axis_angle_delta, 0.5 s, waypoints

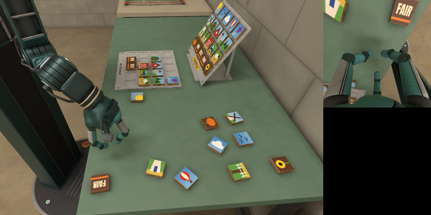R 362 -139 881, 2 3 -100, -99 -14 -3, 52, tips 0 -20 153, 17 10 153, -55 32 152. Base. Camera 603 -464 1378, -19 70 -69, 96 27 1

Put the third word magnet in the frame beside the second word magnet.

position: 2.2 -11.9 -1.2; rotation: -0.13 0.13 -0.98 10.7; gripper: 5.2; index: 0.0 0.0 0.0; middle: 0.0 0.0 0.0
base: 0.0 0.0 0.0
